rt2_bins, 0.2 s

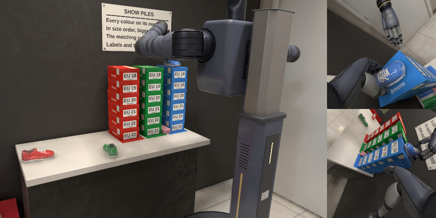R 474 -334 323, 32 -19 -93, 41 91 -5, 96, tips 15 -25 116, 21 118 116, 4 120 117, -12 120 113, -28 115 94. L 622 -130 418, 28 -1 -96, 4 100 0, 44, tips 15 -16 125, 21 -75 126, 4 -74 125, -12 -71 122, -27 -72 109. Base. Camera -664 855 508, 78 -57 -23, -58 -81 4

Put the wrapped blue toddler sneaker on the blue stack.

0 128 128 128 128 128 128 1 128 128 128 128 128 128 128 128 128 128 128 128 128 128 128 128 128 126 128 128 128 132 128 133 128 128 125 128 128 126 128 128 125 129 128 125 128 128 128 128
